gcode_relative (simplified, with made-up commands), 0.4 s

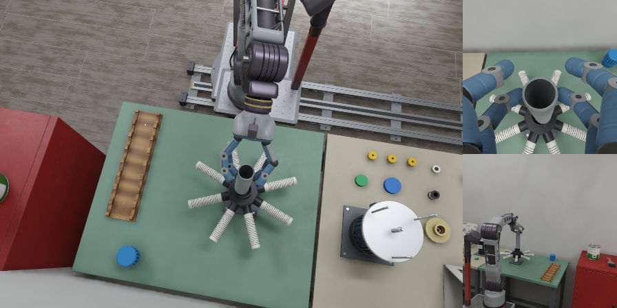R 781 46 1084, 82 -1 -58, 0 -100 1, 54, tips 18 -35 146, 18 35 147, -18 25 146, -18 -25 146. Base. Camera 963 46 1804, -30 -5 -95, -17 99 0

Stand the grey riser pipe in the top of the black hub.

G91 G1 X4.2 Y-0.1 Z-6.4 A1.8 B0.8 C-0.1 S53.7
